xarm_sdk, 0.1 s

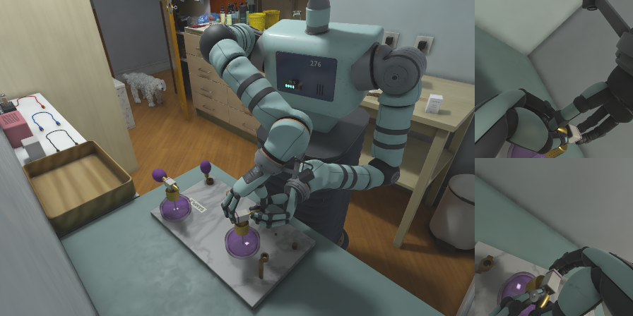R 527 82 130, 0 -1 -100, 81 -59 1, 56, tips 13 6 105, 20 74 105, 6 75 106. L 510 91 123, 74 -68 6, -67 -71 21, 3, tips 12 -31 105, 21 -48 106, 5 -45 105. Base. Camera 897 349 591, -65 -51 -57, -59 81 -4
right.set_servo_cartesian([526.6, 81.5, 129.7, 179.7, 0.1, 53.7])
right.set_gripper_position(595)
right.move_thumb(12.8, 5.7, 104.7)
right.move_index(19.9, 74.3, 105.3)
right.move_middle(5.7, 75.1, 105.6)
left.set_servo_cartesian([510.4, 91.3, 123.5, 75.4, -77.3, 61.7])
left.set_gripper_position(34)
left.move_thumb(12.3, -31.0, 104.6)
left.move_index(20.8, -48.2, 105.6)
left.move_middle(4.8, -45.3, 105.0)
base.move(0.0, 0.0, 0.0)

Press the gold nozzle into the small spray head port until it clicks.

right.set_servo_cartesian([526.3, 81.4, 129.3, 179.7, 0.1, 53.7])
right.set_gripper_position(443)
right.move_thumb(13.2, 14.0, 104.6)
right.move_index(19.9, 70.7, 105.9)
right.move_middle(5.5, 71.0, 105.5)
left.set_servo_cartesian([510.7, 91.3, 123.7, 75.4, -77.3, 61.7])
left.set_gripper_position(0)
left.move_thumb(14.3, -41.8, 101.6)
left.move_index(17.8, -40.2, 102.6)
left.move_middle(4.9, -43.6, 104.2)
base.move(0.2, 0.0, 0.0)
